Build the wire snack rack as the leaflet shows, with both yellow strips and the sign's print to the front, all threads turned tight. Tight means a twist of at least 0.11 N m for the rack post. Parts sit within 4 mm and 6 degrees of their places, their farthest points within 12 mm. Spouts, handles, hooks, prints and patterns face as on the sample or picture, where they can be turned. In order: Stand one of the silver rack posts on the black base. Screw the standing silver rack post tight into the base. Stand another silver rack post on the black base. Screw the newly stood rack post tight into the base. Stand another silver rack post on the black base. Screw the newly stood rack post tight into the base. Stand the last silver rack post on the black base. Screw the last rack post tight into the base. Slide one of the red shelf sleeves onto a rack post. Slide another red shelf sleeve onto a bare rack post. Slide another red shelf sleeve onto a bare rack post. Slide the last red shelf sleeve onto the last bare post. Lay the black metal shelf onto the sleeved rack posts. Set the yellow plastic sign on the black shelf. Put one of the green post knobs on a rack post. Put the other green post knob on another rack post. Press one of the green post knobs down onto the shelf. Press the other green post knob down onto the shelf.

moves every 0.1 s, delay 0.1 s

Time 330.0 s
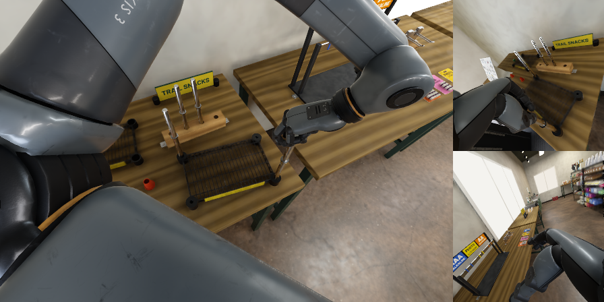C558 R625561283475554580595500530096t517487622i529606623m506607625r482607621e594602181 L540605320500600500599500489013t518467623i525442623m506432624r487459559e491512323

L501499498500497500500i500494501m500502500r500501506
L499500499500480499500t500502501m500503501r500500505
L496501499499459499500
L496501500499447499500r500500502e484511514
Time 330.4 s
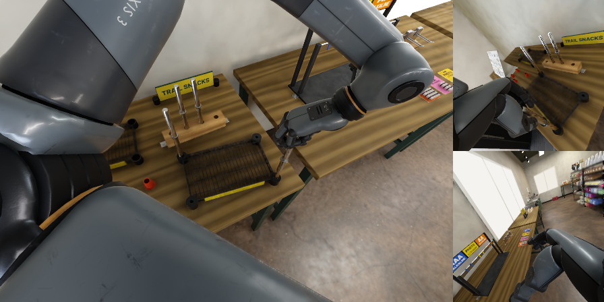C558 R625561284475554580595500530096t517487622i529606623m506607625r482607621e593602182 L539604319500600500598500519020t517472624i525436624m506435625r487460566e489515326

L497501501499445499500t500499500e479508514
L498500500499446499500
L498500500499446499500
L499500499499445498500e461499512
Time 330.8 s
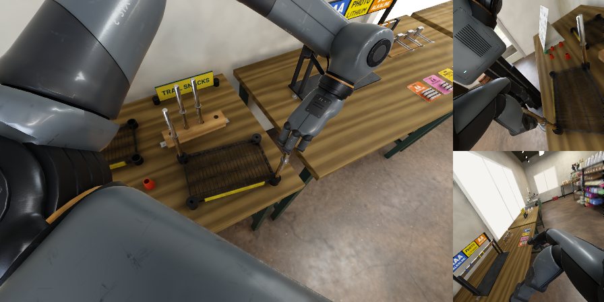C558 R625561283475554580595500530096t517487622i529606623m506607625r482607621e593602181 L539605319500600501562500579020t517471624i525436624m506435625r487460566e482517330

L499500499499445498500
L499499500499445498500
L499499500499445498500e454491500
L499500499499445498500m500501499
